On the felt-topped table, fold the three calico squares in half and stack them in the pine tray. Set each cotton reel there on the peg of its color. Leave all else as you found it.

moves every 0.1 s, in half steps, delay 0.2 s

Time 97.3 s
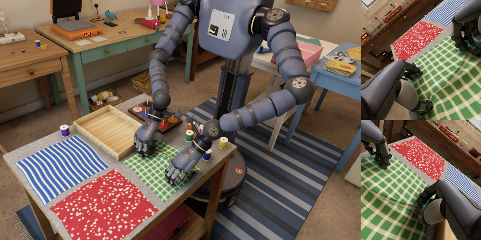C536 R481680438507599490441496419015t515534623i521562625m504566625r488560622l472562609e480626543 L509680412490599507579504562067t515494624i521412626m504413625r488412621l474414610e604599436

Rt500498501
R500512500l501499500 L502514501
Lt501498501
Rt500497500
hold
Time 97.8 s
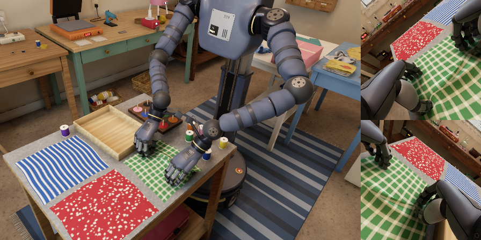C536 R481680438507599490441496419014t516534624i521562625m504565625r488559622l473561609e480626543 L509680412491599507579503562067t515495624i521412626m504413625r488412621l474414610e604599436

L500514500
Rt500507498i500496499m500496499 Lt500496500i500504500m500505500r500505500l499500499
Rt502520493i500489496m500493498 Ll499500499
Rt504532486i499483494m500489497 Lt500496500i500504500m500505500r500505500l499500499
Rt504528485i499485494m500490497 Li500504500m500505500r500505500l499498499
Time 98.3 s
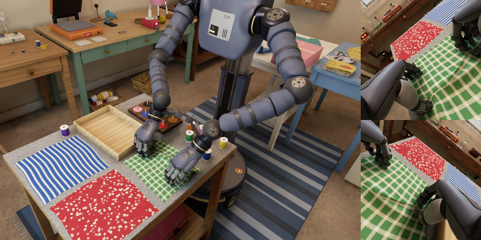C536 R481680438507599490441496419014t516534623i521562625m504565625r488559622l473561609e480626543 L509680412491599507579503562066t515495625i521413626m504414625r488413621l474415610e604598436

R500512500t503521488i499486494m500493498r500498500l500498500 Lt500495500i500505500m500505500r500505500l499497498
Ri499484493m500495499r500497500l500497500 Li500505500m500505500r500505500l499494498
Rt504518490i499483493r500495498l500497500 L500512500i500505500m500505500r500505500l499492498
R499504498500500500500t500487507i501502502m500502503r499500500l500497500 L499504498500500500500t501494500i500505500m500505500r500505500
